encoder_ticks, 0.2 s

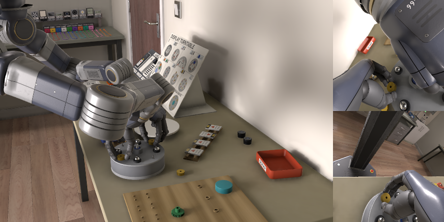R joints 22 72 -97 78 111 -84 -99, 374 -34 65, -1 0 -100, -88 48 0, 17, tips 14 31 124, 24 64 125, 6 63 124, -10 43 56, -22 42 51. L joints 43 49 -88 102 37 -65 22, 474 50 66, 0 0 -100, -82 57 0, 18, tips 16 -30 124, 24 -63 126, 6 -62 125, -10 -42 59, -21 -40 54. Torso joints 588. Base. Camera 344 -1062 596, 15 92 -36, 99 -17 -2
2300,2873,945,2933,3315,1092,927,17,14,31,124,24,64,125,6,63,124,-10,43,56,-22,42,51,2534,2607,1047,3212,2465,1312,2301,18,16,-30,124,24,-63,126,6,-62,125,-10,-42,59,-21,-40,54,588,0,0,2048

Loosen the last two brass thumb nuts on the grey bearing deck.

2359,2858,947,2988,3291,1162,1042,21,14,29,124,24,67,125,6,66,124,-10,43,56,-21,41,51,2545,2650,1040,3177,2607,1365,2123,22,16,-27,124,24,-65,126,6,-65,125,-10,-42,59,-21,-41,53,588,0,0,2048
